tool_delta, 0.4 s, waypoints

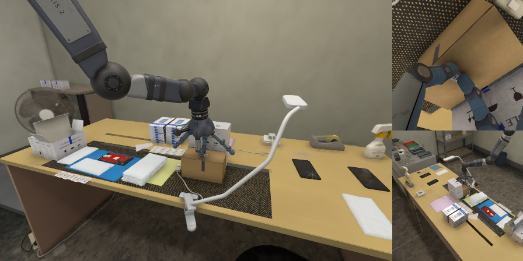R 24 336 644, 7 99 11, 31 -12 94, 5, tips 0 -11 147, 115 0 129, 0 10 146, -114 0 129. Base. Camera 445, 0 36 93, 100 0 0

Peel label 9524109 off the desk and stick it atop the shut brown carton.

R500503501517507500501t500500499i500500500m500500500r500500500 B500500500
